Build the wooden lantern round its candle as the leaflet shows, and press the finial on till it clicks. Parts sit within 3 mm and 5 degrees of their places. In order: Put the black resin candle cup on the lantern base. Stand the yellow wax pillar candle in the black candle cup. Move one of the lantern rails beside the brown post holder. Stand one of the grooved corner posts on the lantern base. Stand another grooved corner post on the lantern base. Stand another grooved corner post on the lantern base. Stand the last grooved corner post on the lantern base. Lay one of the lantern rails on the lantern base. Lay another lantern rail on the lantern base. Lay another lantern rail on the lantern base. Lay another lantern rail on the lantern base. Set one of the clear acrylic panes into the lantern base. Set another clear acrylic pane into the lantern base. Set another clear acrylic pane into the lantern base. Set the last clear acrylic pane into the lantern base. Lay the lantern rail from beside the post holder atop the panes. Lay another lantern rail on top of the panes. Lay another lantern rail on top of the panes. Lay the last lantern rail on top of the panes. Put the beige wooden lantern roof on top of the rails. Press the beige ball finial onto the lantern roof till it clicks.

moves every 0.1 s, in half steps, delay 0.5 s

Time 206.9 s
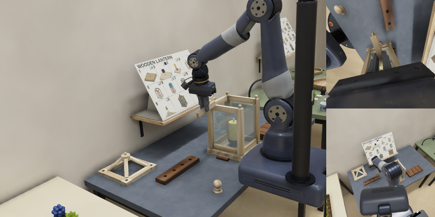C517 R540609595509599512423499564013e592507540

R597496534
R576516528497500501500
R544532516497500501500
R517536506
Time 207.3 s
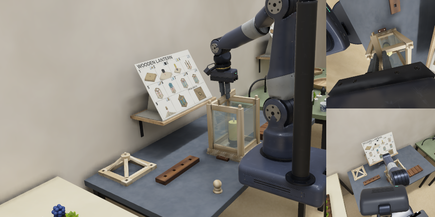C517 R569600604505600507424500565013e600506532

R504524502
hold
hold
hold
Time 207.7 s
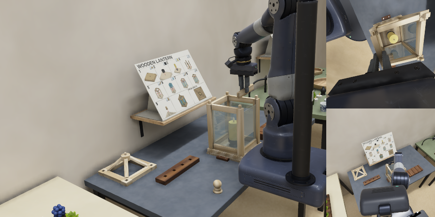C517 R584601609503600504424500565013e599506534

hold
hold
hold
R499500502
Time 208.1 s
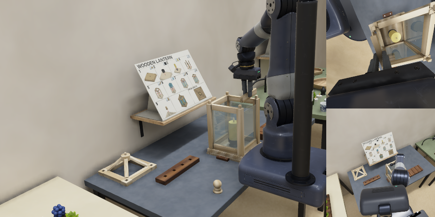C517 R585606609503600504424500565013e598506535

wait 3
R502512501
R501522503
R499522502
R500518500
R500516500
R500512500
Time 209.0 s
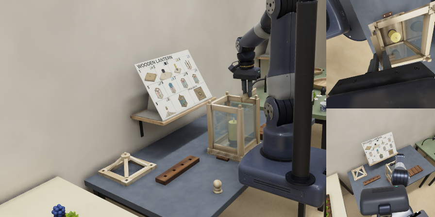C517 R585607609503600504424500565013e598506536

R498506499
R497504496
R497504496
R501506498
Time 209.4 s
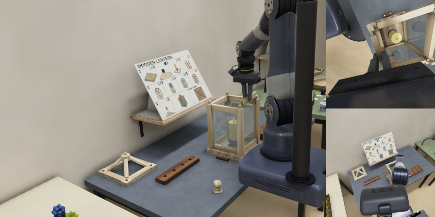C517 R585611610503600504424500565013e598506539

R502510501
R501510503
hold
R501502498
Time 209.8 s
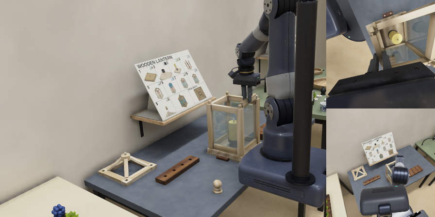C517 R584612609503600504424500565013e597506540

R501500498
hold
hold
hold
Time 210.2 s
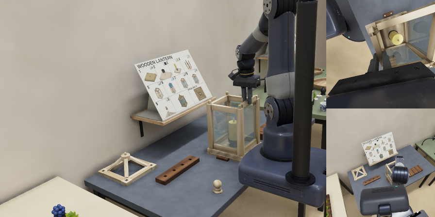C517 R584614609503600504424500565013e597507541

R502510501496500503500
R501520503493500505500
R501522503
R502520501499500502500
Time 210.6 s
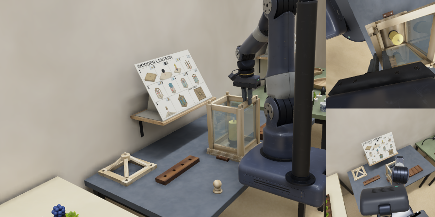C517 R584614609503600504424500565013e597506541

R500512500
hold
hold
hold
R501506498500500500513
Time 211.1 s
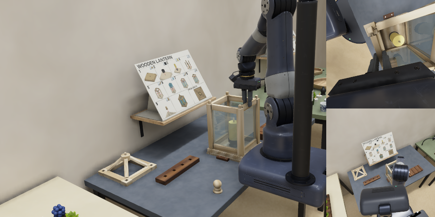C517 R585619610501600500424500565013e597507546

hold
hold
hold
R500498500
hold
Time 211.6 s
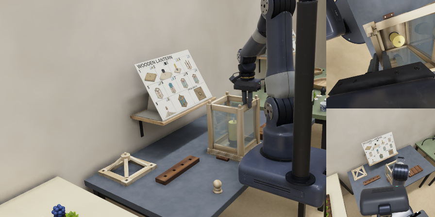C517 R585619610500600501424500565013e597507546

hold
hold
R500474500500500500536
R493450501
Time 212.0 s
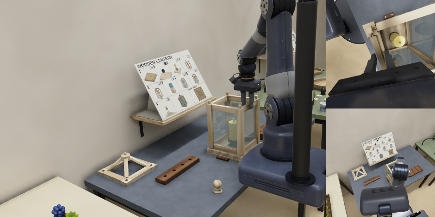C517 R585620609500600501424500565026e596507546

R466444500
R432450501
R400470498
R379490494
R370510487
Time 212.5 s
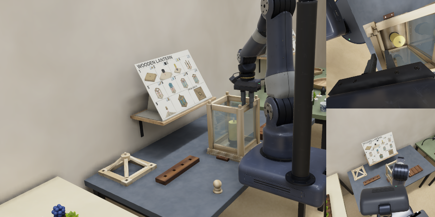C517 R584616610500600501424500565030e597507542

R371522480
R371528480
R372532481
R371532483
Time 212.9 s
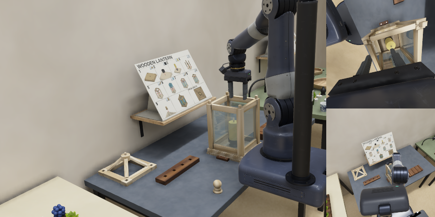C517 R564607609501600501424500565062e594507543

R371532483
R371532483
R371532483
R374532482
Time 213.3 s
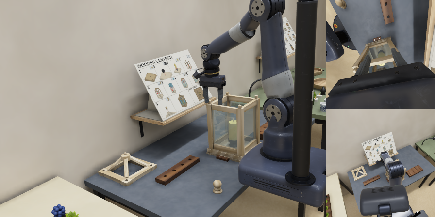C517 R539611606501600501424500565062e583509552

R373532484
R375532485
R374532487
R372534486
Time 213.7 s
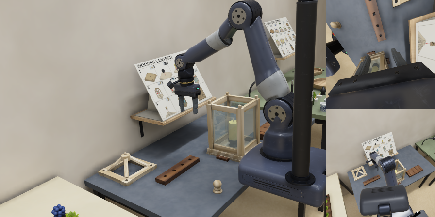C517 R511618602501600501424500565062e564517559

R374534487
R380534488
R384534489
R404548491
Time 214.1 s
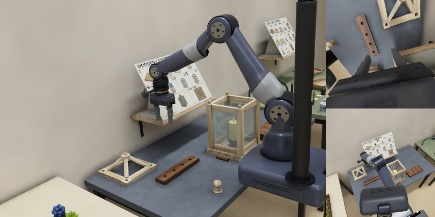C517 R482624598501600501424500565062e545530562

R428566492
R459566497
R486554502
R501530503
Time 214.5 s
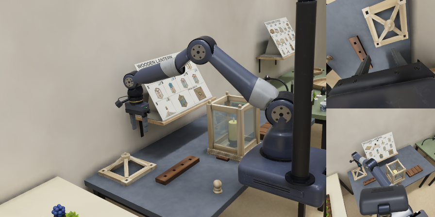C517 R451632595501600501424500565062e526551564

R504510502
hold
hold
hold
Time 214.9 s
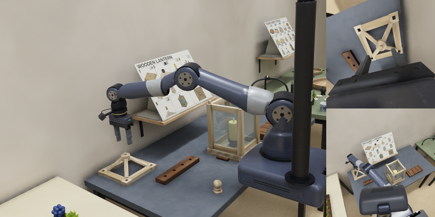C517 R441644594501600501424500565062e518569564

hold
hold
R504498500
hold
hold
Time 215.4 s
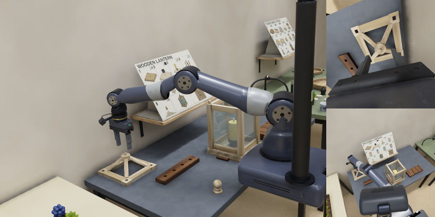C517 R441647594500600501424500565062e518570564

hold
R503514499
R503530499
R503542499
R503544499
R503538499
R502524501
